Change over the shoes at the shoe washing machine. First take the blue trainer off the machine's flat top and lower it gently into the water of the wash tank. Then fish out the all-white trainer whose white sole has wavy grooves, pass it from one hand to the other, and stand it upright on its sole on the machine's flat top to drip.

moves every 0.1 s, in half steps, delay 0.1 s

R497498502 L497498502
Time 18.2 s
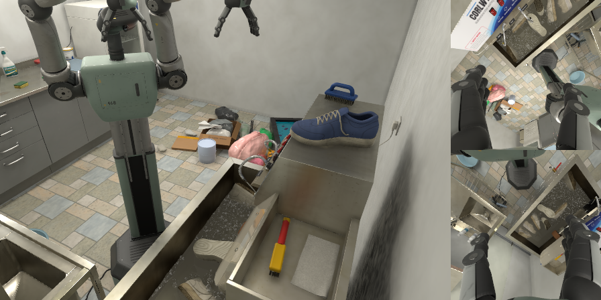C532 R419553525500600499596500528126t500425645i523574647m500574647r477574647e342532540 L514554549501600499404500472126t500576645i523426647m500426647r477426647e440531574

L506500498503506498500t500496500i500504500m500504500r500504500
R497500502 L523504492510516493500t500495502i500502501m500502501r500502501e518510469
L541506482515526490500t500483505i500509503m500509503r500509503e529518449
L555510475521534488500t500499500i500502500m500502500r500502500e536524442
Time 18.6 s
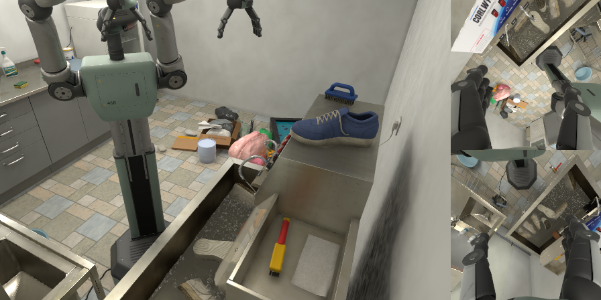C532 R418553525500600499596500528126t500425645i523574647m500574647r477574647e342532540 L519554547505600506402506483124t500571646i523429647m500429647r477429647e443533568

L565512468524540486500t500495502i500503501m500503501r500503501e543528442
L574514463524546486500t500483503i500508502m500508502r500508502e544526451
L575514457523548484500t500503498i500499499m500499499r500499499e543522464
L575516454523550484500t500495500i500503500m500503500r500503500e542522469
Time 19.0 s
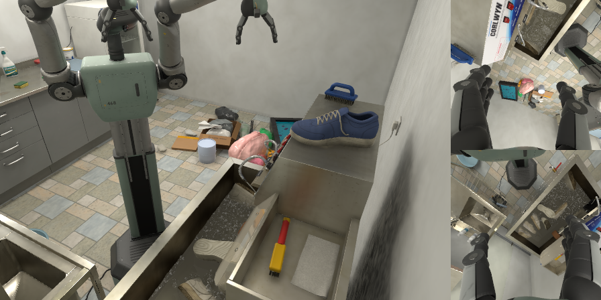C532 R419553524500600500596500528126t500425645i523574647m500574647r477574647e342532540 L534557540517597519402515513109t500561649i523435649m500435649r477435649e450537560

L574516448523550484500t500484501i500508501m500508501r500508501e540524471
L571518441522550486500t500504498i500497499m500497499r500497499e539524472
L568522433520550487500t500510496i500495498m500495498r500495498e539526472
L569526427520552487500e537528473
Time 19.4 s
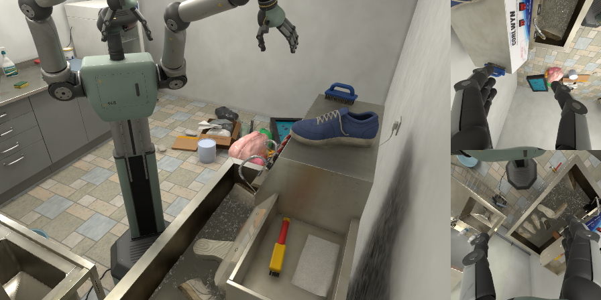C532 R419553525500600499596500528126t500425645i523574647m500574647r477574647e342532540 L553562526538589526419518556108t500560648i523435648m500435648r477435648e461544552

L566530422520552487500t500510497e535530474
L559534419519552489500e533528478
L553538417518554491500e532528479
L546540418515554490500
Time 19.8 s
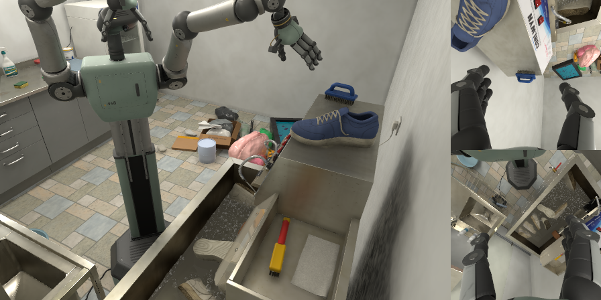C532 R419553524500600500596500528126t500425645i523574647m500574647r477574647e342532540 L567569510552582522444513582121t500570645i523431647m500431647r477431647e467549548

L541542417513552491500
L532542421513548494500
L525542426511544495500
L519542432509542496500
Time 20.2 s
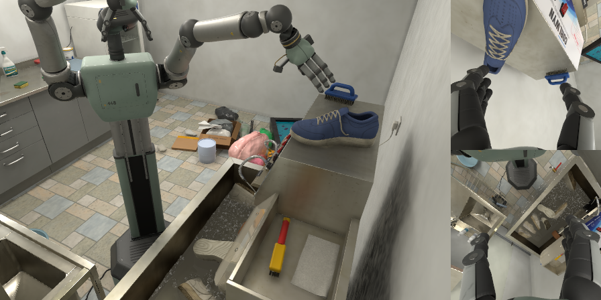C532 R419553525500600499596500528126t500425645i523574647m500574647r477574647e342532540 L577579490563577509482504598122t500570645i523431647m500431647r477431647e474556543

L512538439508536497500
L508532451505530497500
L504528459505528497500
L501524466503524498500
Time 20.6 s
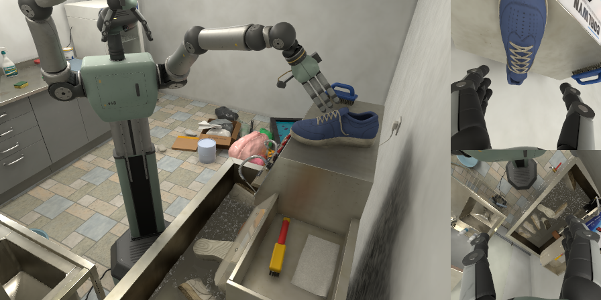C532 R419553524500600500596500528126t500425645i523574647m500574647r477574647e342532540 L580587478565576498504498600122t500570645i523431647m500431647r477431647e477560541

L499516477502516499500
hold
L496500501500502500500
L495498503
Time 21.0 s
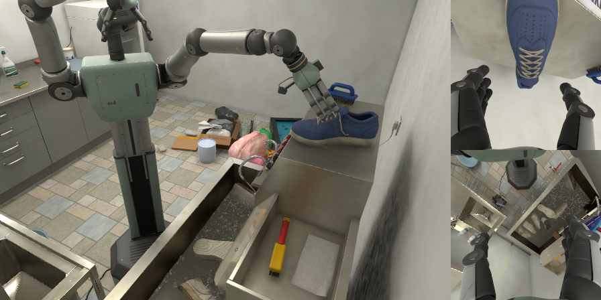C532 R419553525500600500596500528126t500425645i523574647m500574647r477574647e342532541 L581590474565575493514496599122t500570645i523431647m500431647r477431647e479561540

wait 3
L492496506
L492494506
hold
hold
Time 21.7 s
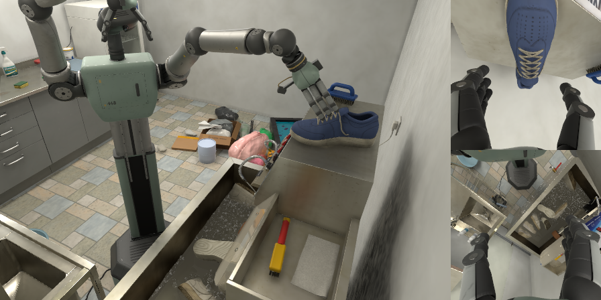C532 R419553525500600500596500528126t500425645i523574647m500574647r477574647e342532540 L580589474565575493514497599122t500570645i523431647m500431647r477431647e478561541

L496498505
hold
L499508503t500496500i500503500m500503500r500503500
L508526502t500494502i500502501m500502501r500502501
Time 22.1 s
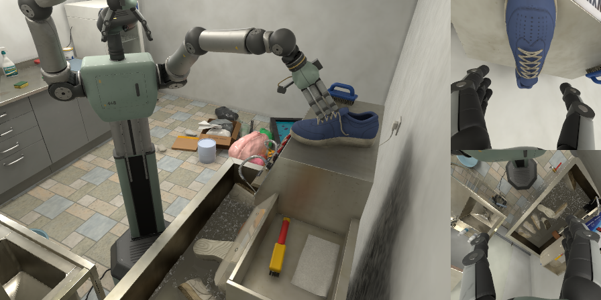C532 R419553525500600500596500528126t500425645i523574647m500574647r477574647e342532540 L580590474565575493514497599122t500570645i523431647m500431647r477431647e478561541

L518544502500498500500t500484503i500508502m500508502r500508502
L526556502t500499500i500502500m500502500r500502500
L526558502500498500500t500493502i500504501m500504501r500504501
L524552503t500507498i500497499m500497499r500497499
